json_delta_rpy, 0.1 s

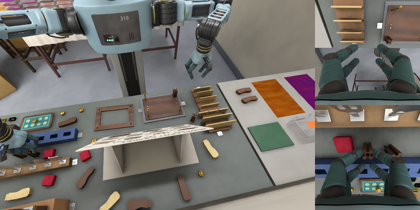R 494 -457 52, 0 0 -100, 1 -100 0, 15, tips 19 -15 131, 19 16 131, -19 13 130, -19 -13 130. L 312 339 180, 0 0 -100, 0 -100 0, 39, tips 19 28 131, 19 -28 131, -19 -28 131, -19 28 131. Base. Camera 809 54 691, -56 10 -82, 18 98 -1

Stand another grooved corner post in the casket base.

{"right": {"position": {"x": -0.1, "y": -0.1, "z": 3.1}, "grip": 0.00, "thumb": {"thumb_x": 0.0, "thumb_y": 2.0, "thumb_z": -1.8}, "index": {"index_x": 0.0, "index_y": -3.6, "index_z": -3.2}, "middle": {"middle_x": 0.0, "middle_y": -3.0, "middle_z": -2.4}, "ring": {"ring_x": 0.0, "ring_y": 3.0, "ring_z": -2.4}}}
